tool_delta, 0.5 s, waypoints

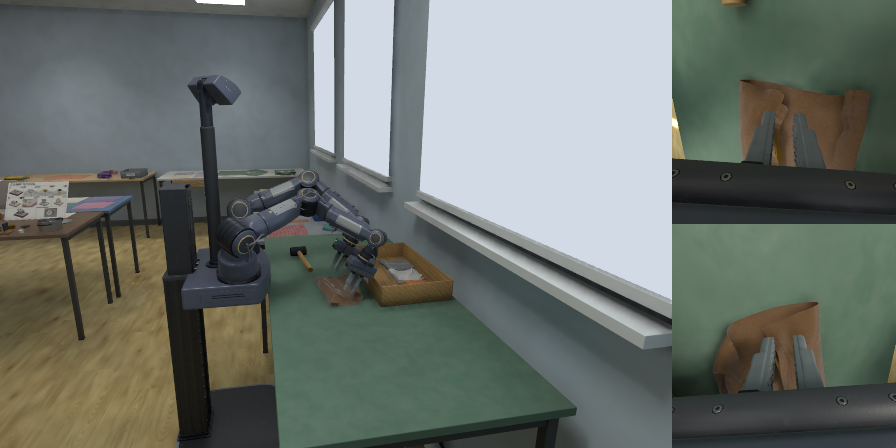R 50 629 1448, -47 88 -9, -86 -48 -17, 17. L -3 631 1691, -49 87 -10, 85 50 16, 17. Base. Camera 688, 0 25 97, 100 0 0

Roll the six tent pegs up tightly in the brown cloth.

R500504485516500498506 L501496482483500499506 B500501500
